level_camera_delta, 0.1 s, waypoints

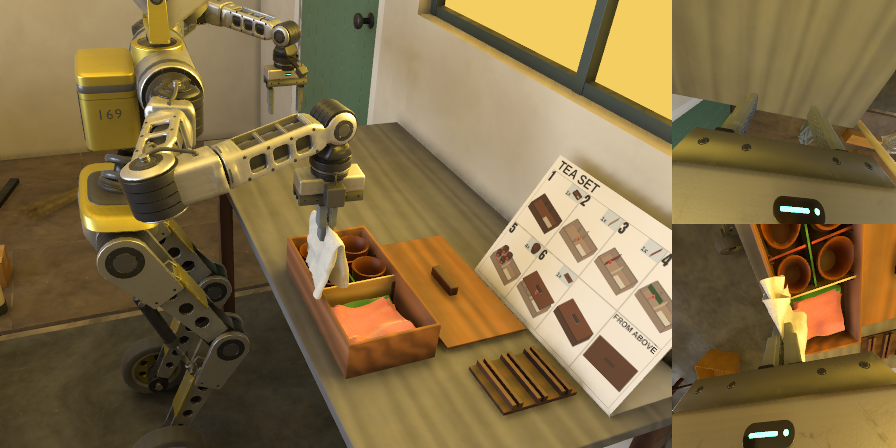R 21 603 923, 0 100 1, 96 0 28, 3. L -100 685 1678, 0 100 0, -93 0 -36, 70. Base. Camera 803, 4 53 84, 100 -7 0

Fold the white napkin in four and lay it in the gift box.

R496505470499492500498 L500500500500500500500 B500500500
